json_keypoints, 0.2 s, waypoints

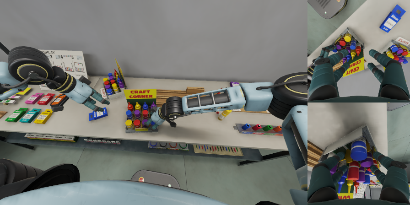R 406 67 82, 17 45 -88, -94 34 -1, 63, tips 18 -40 131, 19 40 131, -19 37 131, -19 -37 131. L 364 281 256, 29 -21 -93, 53 84 -2, 45, tips 18 31 131, 19 -31 131, -19 -31 131, -19 31 131. Base. Camera 128 13 597, 62 9 -78, 15 -99 0
{"right": {"points": [386.1, 13.1, 186.9, 445.4, 53.1, 81.8, 366.8, 81.2, 81.3], "thumb": [18.4, -39.6, 131.0], "index": [18.6, 40.0, 130.8], "middle": [-18.6, 36.6, 130.5], "ring": [-18.6, -36.7, 130.7]}, "left": {"points": [328.6, 305.6, 368.0, 381.2, 308.3, 255.4, 346.2, 253.0, 256.7], "thumb": [18.3, 30.7, 130.8], "index": [18.6, -30.9, 130.8], "middle": [-18.6, -30.6, 131.0], "ring": [-18.6, 30.5, 130.7]}, "base": [0.0, 0.0, 0.000]}

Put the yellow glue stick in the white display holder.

{"right": {"points": [386.8, 12.1, 190.4, 445.4, 53.1, 85.4, 366.7, 81.2, 85.7], "thumb": [18.4, -40.0, 130.9], "index": [18.6, 39.7, 130.8], "middle": [-18.6, 38.4, 130.6], "ring": [-18.6, -38.5, 130.7]}, "left": {"points": [328.8, 305.5, 367.9, 381.2, 308.3, 255.2, 346.5, 253.3, 256.4], "thumb": [18.3, 31.3, 130.8], "index": [18.6, -31.2, 130.9], "middle": [-18.6, -29.7, 131.0], "ring": [-18.6, 30.1, 130.7]}, "base": [0.2, -0.3, 0.000]}
